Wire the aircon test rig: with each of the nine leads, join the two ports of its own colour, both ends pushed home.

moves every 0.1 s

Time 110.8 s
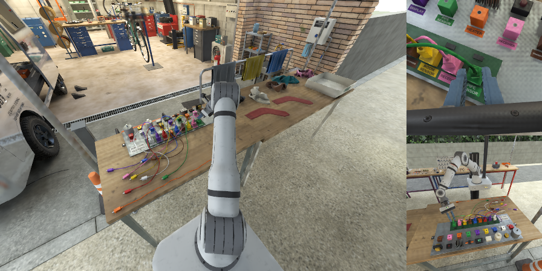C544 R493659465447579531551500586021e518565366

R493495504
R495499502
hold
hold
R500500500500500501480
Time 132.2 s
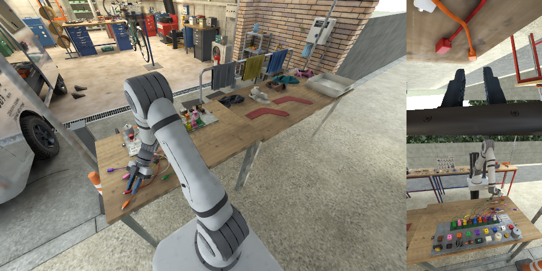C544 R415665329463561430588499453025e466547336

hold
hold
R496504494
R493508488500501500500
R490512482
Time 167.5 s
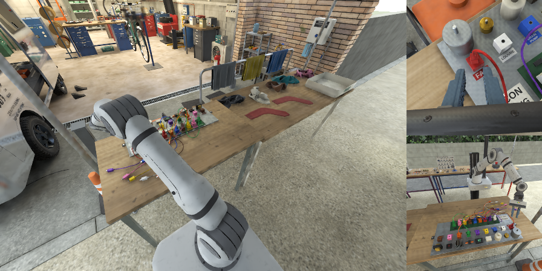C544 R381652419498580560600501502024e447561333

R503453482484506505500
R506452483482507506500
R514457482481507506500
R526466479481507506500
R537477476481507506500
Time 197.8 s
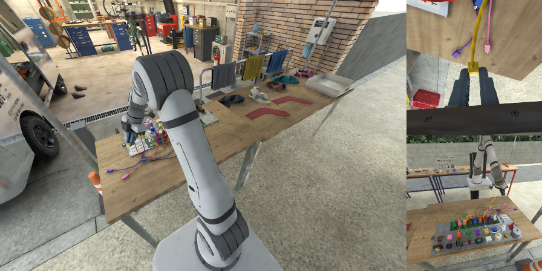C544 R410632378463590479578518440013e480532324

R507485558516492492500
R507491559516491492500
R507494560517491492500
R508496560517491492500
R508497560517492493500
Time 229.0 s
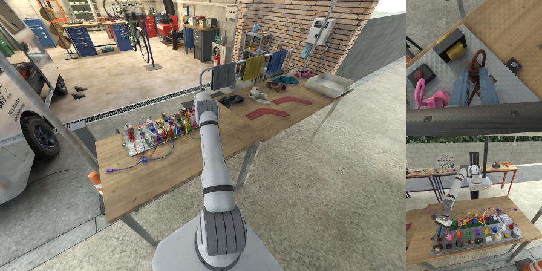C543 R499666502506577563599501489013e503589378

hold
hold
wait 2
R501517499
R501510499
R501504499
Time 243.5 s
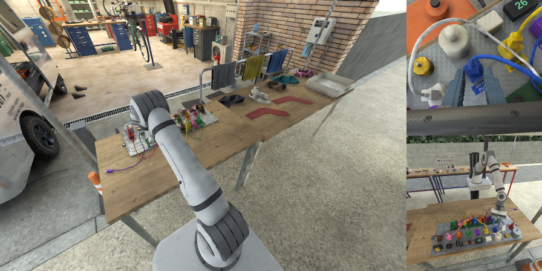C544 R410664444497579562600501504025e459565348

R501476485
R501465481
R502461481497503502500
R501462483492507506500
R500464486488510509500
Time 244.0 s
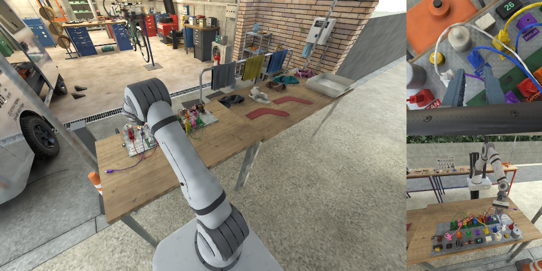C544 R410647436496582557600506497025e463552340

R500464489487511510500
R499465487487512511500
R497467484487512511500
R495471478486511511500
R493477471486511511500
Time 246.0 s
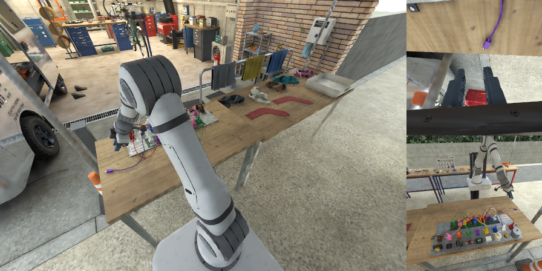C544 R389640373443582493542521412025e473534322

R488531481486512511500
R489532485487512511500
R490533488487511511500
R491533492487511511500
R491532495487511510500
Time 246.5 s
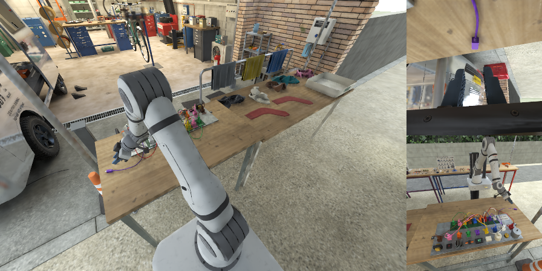C544 R383657367427567489520506402025e466542330

R493527497490509508500
R495522498
R497514499498502502500
hold
R500501500
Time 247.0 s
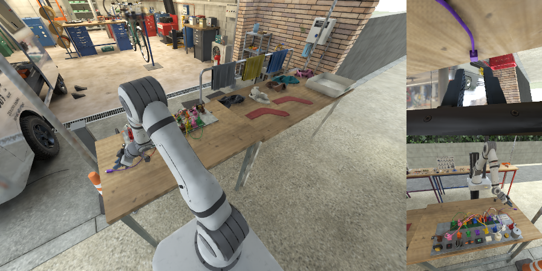C544 R381665366422562489514500401025e461550336

hold
hold
R493504499
R486508497
R479512496
R478513497
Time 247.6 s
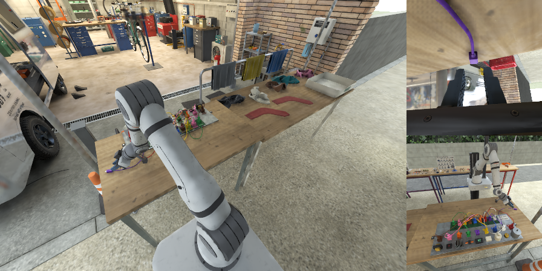C544 R377668365422562489514500401025e458552336

R481514497
R485513498
R490510499
R494507499
R497503499
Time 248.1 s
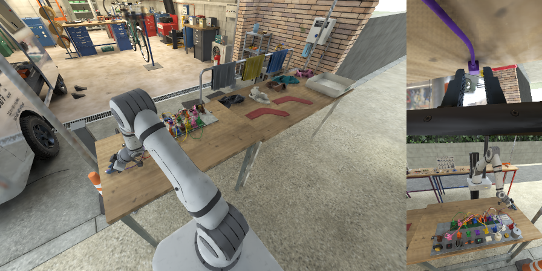C544 R370674364422562489514500401025e452558337

R499501499
hold
R500500500500501500476
hold
hold
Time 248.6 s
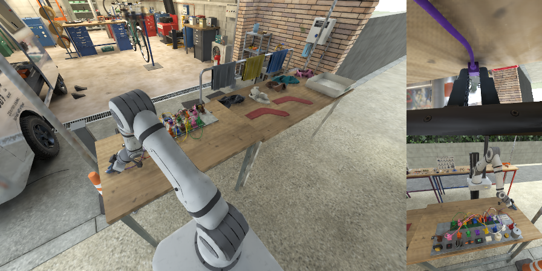C544 R369674364422562490513500401014e452559336

hold
hold
hold
R501490500
R501479500501499499500
R502466502505496497500
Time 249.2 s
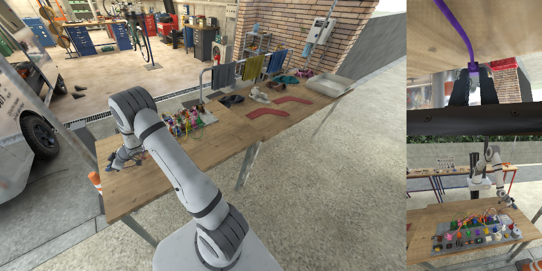C544 R369669364423563489514501401013e453556335

R503459504508493494500
R505452508511490491500
R509449513513489490500
R513449520513489489500
R517452527513489489500
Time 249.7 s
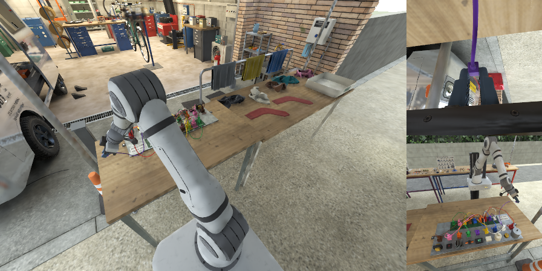C544 R373647369434575491530515406013e463542326

R521458534513488489500
R525466539513488489500
R528474545513488489500
R529481548514488489500
R531488550514489489500
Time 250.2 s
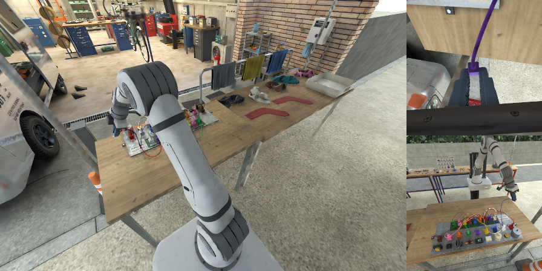C544 R388630392453588499555528421013e470538328

R531492551513489489500
R532495552513489488500
R531497553513488488500
R531498552514488489500
R532497553514489489500
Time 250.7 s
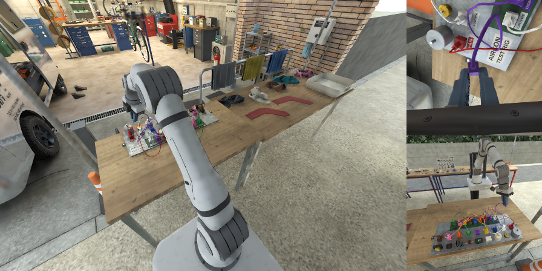C544 R404628419470595512575531442013e472544337

R532496553514489489500
R531496553513489489500
R531497553513489489500
R531497553514489489500
R531497553514488489500
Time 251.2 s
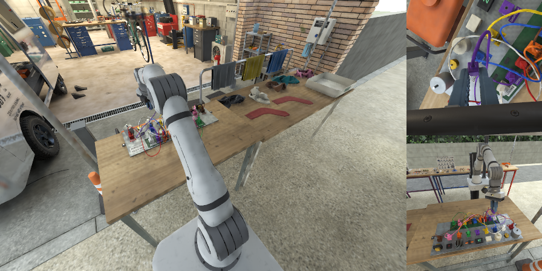C544 R419626443484595528589526462013e474552347

R531499552514488489500
R531509550514489489500
R530520545514489489500
R525535533514489489500
R520545521513489490500
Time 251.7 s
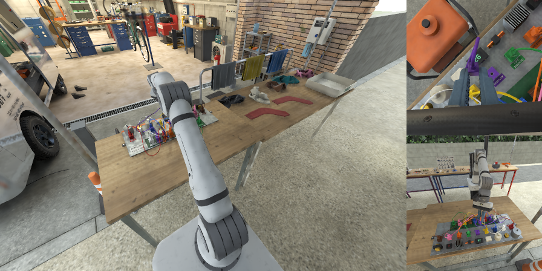C544 R436636468495587549599512488013e477561356

R512549508513489490500
R507547500511490491500
R503541495509492493500
R502534495506494495500
R502526496
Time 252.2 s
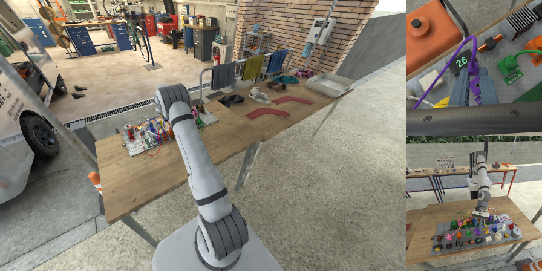C544 R439657468498579562600500504013e475564358

R502519497
R501511498
hold
hold
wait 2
R501503494
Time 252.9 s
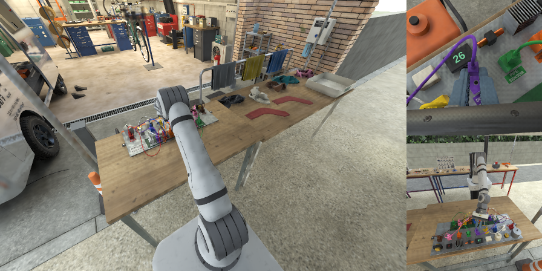C544 R440661468498579562600500504013e475566359

R501505489
R501505488
R500502493
R501503497
R500503499
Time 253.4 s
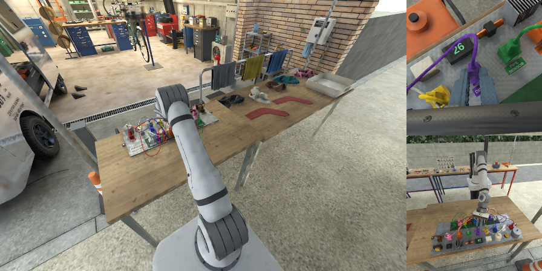C544 R440663464498579562600500504013e475564357

R501505499
R500506500
R501510500
R500514500
R500519500
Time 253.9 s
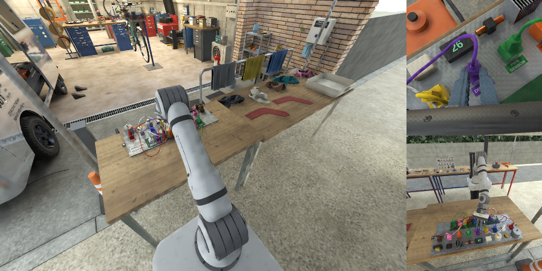C544 R440665464498578562600500503013e474566359

R500521500
R500520499
hold
hold
R500519500
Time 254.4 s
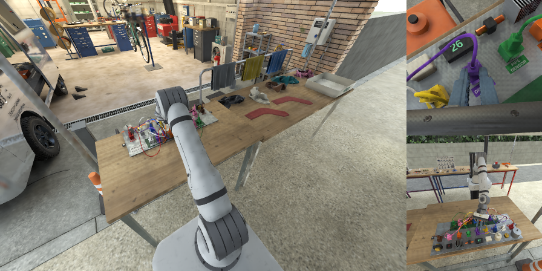C543 R439666465498577564600500503013e473566360

R500514500
R500508500
R500503500
R500499499
R500498499
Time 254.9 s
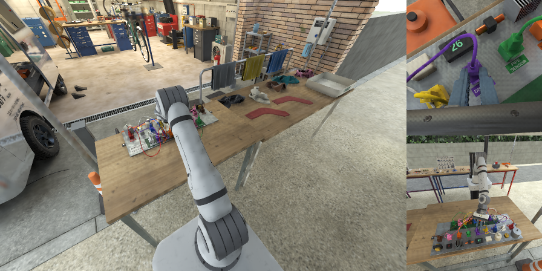C544 R440666464498578562600500503013e474566358

hold
hold
R500498499500500500511
hold
hold
hold
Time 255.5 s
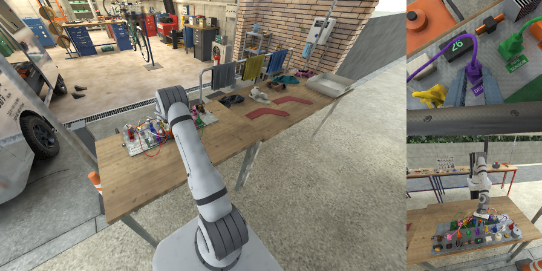C544 R440665464498579562600499503024e474565358

hold
hold
R500495501
R500486501
R500475501
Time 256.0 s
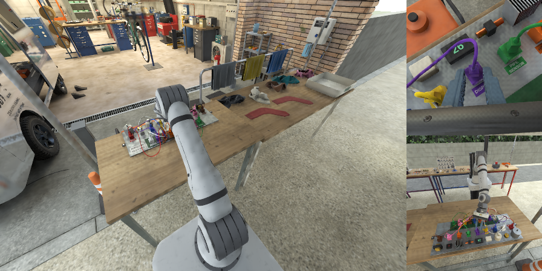C544 R440662464498579562600500504024e475564358

R501465500
R500457498
R501451495
R501448491
R504447487
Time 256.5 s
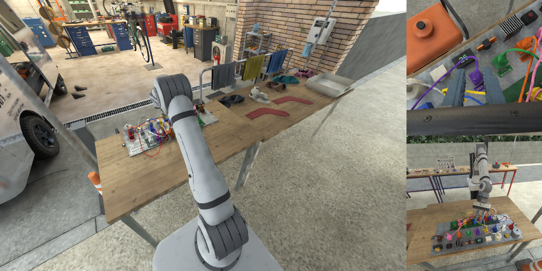C544 R440639461498579562600500504024e478553350

R513452488500500500540
R527459494500500500540
R541469503500500500540
R548478509500500500540
R551484513500500500540
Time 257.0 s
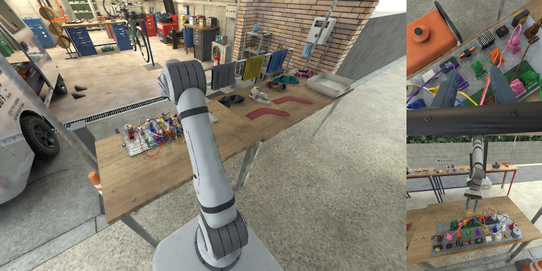C544 R457622461498579562600500504047e488542343

R552489515500501500540
R552491516500501500540
R552494516500500499540
R550494516501500499540
R546495516
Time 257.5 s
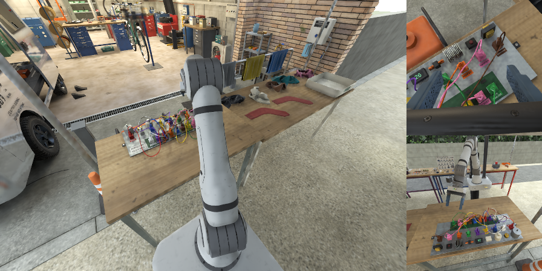C544 R483618469498578562600500504092e499541345

R540495514
R534497511
R528497509
R522497507
R515498505
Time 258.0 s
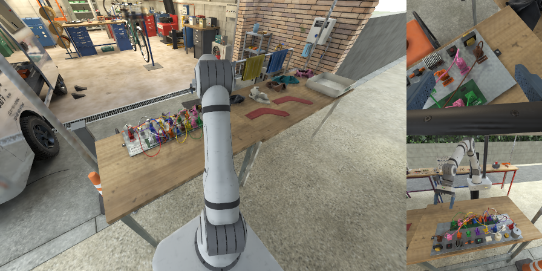C544 R498616474498578562600500504110e506543348

hold
hold
hold
hold
hold
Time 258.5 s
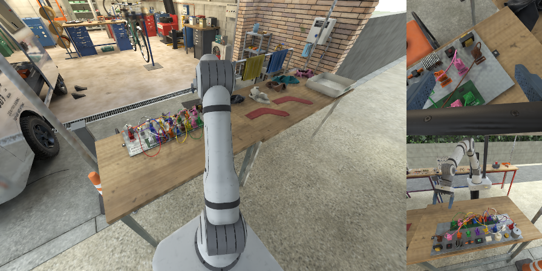C544 R499616474498578562600500504110e507543348

hold
hold
hold
hold
hold
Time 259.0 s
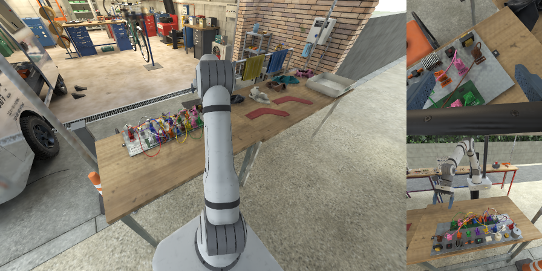C544 R499616474498578562600500504110e507543348

done
